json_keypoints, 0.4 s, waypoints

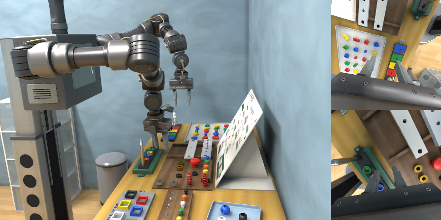R 433 9 62, 6 18 -98, 94 -34 0, 36. L 493 279 182, 0 0 -100, -100 0 0, 54. Base. Camera 687 -1191 502, -18 96 -23, 98 17 -6
{"right": {"points": [425.5, -12.2, 180.2, 407.1, 18.7, 62.3, 459.4, -0.3, 62.4]}, "left": {"points": [493.3, 278.8, 301.6, 456.5, 278.9, 181.6, 530.1, 278.7, 181.6]}, "base": [0.0, 0.0, 0.000]}

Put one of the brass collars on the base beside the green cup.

{"right": {"points": [487.6, -90.4, 153.8, 478.9, -30.3, 46.6, 531.3, -49.1, 46.3]}, "left": {"points": [493.0, 277.3, 301.7, 456.6, 278.4, 181.6, 530.2, 277.4, 181.9]}}
